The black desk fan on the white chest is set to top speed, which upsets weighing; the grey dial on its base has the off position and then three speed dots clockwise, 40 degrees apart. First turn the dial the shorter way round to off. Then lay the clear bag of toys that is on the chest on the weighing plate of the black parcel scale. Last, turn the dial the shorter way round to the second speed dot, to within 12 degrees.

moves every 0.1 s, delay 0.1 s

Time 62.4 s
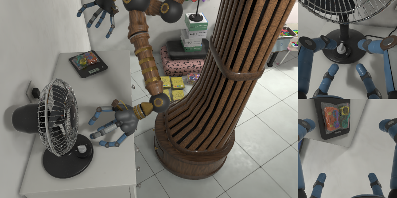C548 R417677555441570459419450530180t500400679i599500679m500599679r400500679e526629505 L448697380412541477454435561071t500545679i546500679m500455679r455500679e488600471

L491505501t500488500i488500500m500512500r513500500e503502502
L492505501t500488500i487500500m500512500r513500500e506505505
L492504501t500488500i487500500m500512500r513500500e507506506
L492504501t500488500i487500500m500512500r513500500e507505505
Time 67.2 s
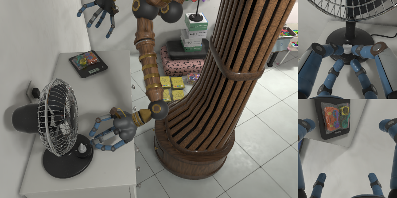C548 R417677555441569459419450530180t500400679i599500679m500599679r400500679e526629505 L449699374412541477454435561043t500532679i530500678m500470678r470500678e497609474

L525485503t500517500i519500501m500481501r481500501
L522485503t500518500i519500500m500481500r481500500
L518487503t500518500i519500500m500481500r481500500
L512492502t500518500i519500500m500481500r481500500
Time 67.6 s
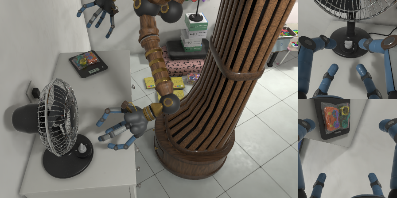C548 R417677555441570459419450530180t500400679i599500679m500599679r400500679e526629505 L460693376412541477454435561087t500554679i552500679m500447679r447500679e498609477

Lt500517500i519500500m500481500r481500500
Lt500517500i519500500m500481500r481500500
Lt500517500i519500500m500482500r482500500
L501499500t500518500i518500500m500482500r482500500
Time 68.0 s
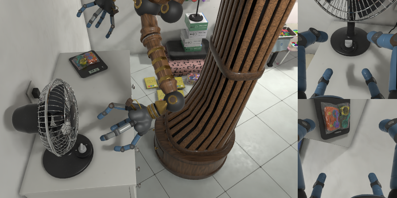C548 R417677555441570459419450530180t500400679i599500679m500599679r400500679e526629505 L461692376412541477454435561132t500576679i575500679m500424679r424500679e498609477

Lt500518499i518500499m500482499r482500499
Lt500516499i518500499m500482499r482500499
Lt500518499i518500499m500482499r482500499
Lt500511501i515500500m500485500r485500500
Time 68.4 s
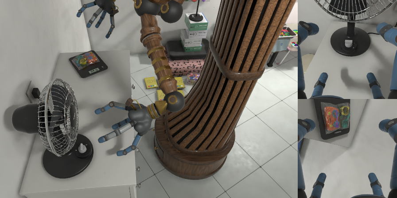C548 R417677555441570459419450530180t500400679i599500679m500599679r400500679e526629505 L461691376412541477454435561177t500598679i598500679m500402679r402500679e498609477

Lt500506501
Lt500505500i503500500m500497500
Lt500502499
Lt500501500
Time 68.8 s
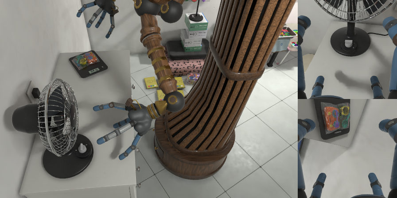C548 R417677555441570459419450530180t500400679i599500679m500599679r400500679e526629505 L461691376412541477454435561196t500610679i610500679m500390679r390500679e498609477

hold
hold
hold
hold
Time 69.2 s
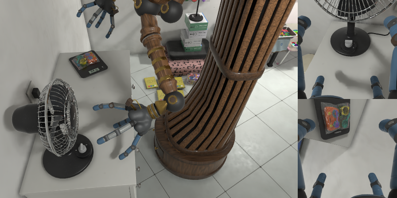C548 R417677555441570459419450530180t500400679i599500679m500599679r400500679e526629505 L461691376412541477454435561196t500610679i610500679m500390679r390500679e498609477

hold
hold
hold
hold
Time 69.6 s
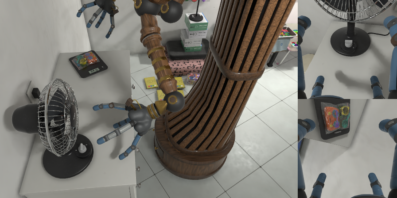C548 R417677555441570459419450530180t500400679i599500679m500599679r400500679e526629505 L461691376412541477454435561196t500610679i610500679m500390679r390500679e498609477

hold
hold
hold
hold
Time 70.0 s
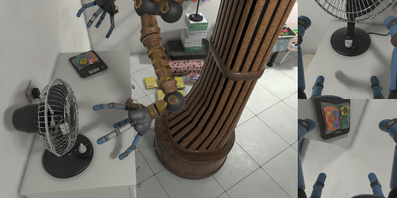C548 R417677555441570459419450530180t500400679i599500679m500599679r400500679e526629505 L461691376412541477454435561196t500610679i610500679m500390679r390500679e498609477

done
